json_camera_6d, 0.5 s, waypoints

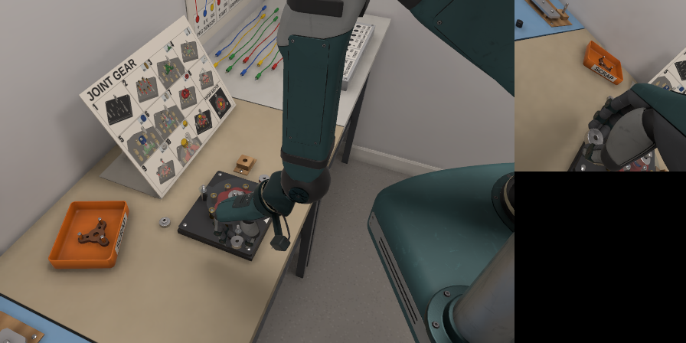R -40 135 757, -1 70 72, -93 -27 25, 18, tips 15 29 124, 24 62 125, 6 63 125. Base. Camera 733, 1 -70 -72
{"arm": {"position": [-0.040, 0.135, 0.757], "rotation": [-0.365, 0.665, -0.652, -0.931, -0.269, 0.248], "gripper": 0.018, "thumb": [0.015, 0.029, 0.124], "index": [0.024, 0.062, 0.125], "middle": [0.006, 0.063, 0.125]}, "base": [0.000, 0.000, 0.000]}

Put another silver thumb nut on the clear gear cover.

{"arm": {"position": [-0.037, 0.094, 0.787], "rotation": [-0.464, 0.631, -0.622, -0.886, -0.332, 0.324], "gripper": 0.004, "thumb": [0.016, 0.040, 0.121], "index": [0.023, 0.057, 0.124], "middle": [0.006, 0.059, 0.124]}, "base": [0.000, 0.000, 0.001]}
